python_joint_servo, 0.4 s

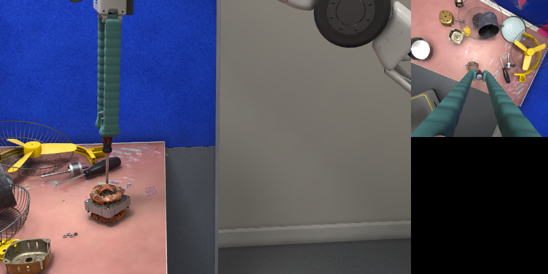R joints -18 49 33 0 92 136, 1119 344 984, 10 3 -99, 88 -46 7, 25. Torso joints 232. Camera 246 1014 1363, 60 -71 -36, -77 -64 0
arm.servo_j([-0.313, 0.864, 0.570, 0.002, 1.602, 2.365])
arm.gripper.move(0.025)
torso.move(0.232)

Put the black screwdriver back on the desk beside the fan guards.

arm.servo_j([-0.313, 0.863, 0.561, 0.002, 1.610, 2.362])
arm.gripper.move(0.001)
